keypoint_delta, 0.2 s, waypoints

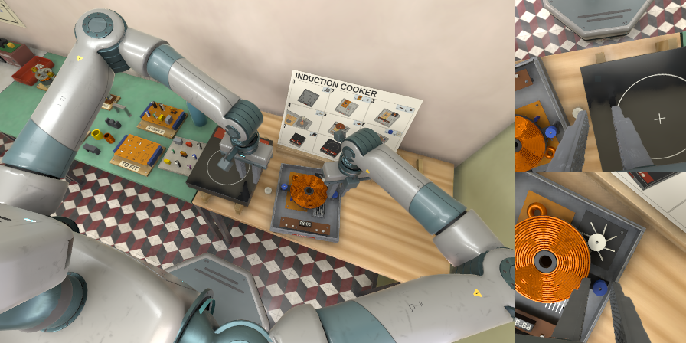R 224 767 342, 0 100 0, 99 0 11, 28. L -47 698 371, 0 100 0, -92 0 39, 33. Base. Camera 828, -3 87 48, 100 3 0

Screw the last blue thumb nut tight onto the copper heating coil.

R500500500512500472488500526 L500500500 B500500500
